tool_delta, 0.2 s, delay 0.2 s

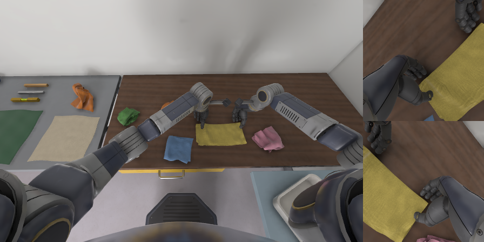R 286 639 397, 0 92 -38, -21 38 90, 43, tips 15 18 124, 21 75 125, 4 76 125, -12 76 121, -28 78 109. L 107 639 395, 0 92 -38, -19 -38 -91, 42, tips 15 -18 124, 21 -76 125, 4 -75 125, -12 -76 122, -27 -78 109. Base. Head 0 57. Camera 1469, 0 84 54, 100 0 0

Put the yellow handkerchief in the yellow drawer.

R499499499500500500501t500500500i500500500m500501500r500500500l500500501 L501500499501500499500t500500500i500499500m500500500r500500500l500500501 B500500500
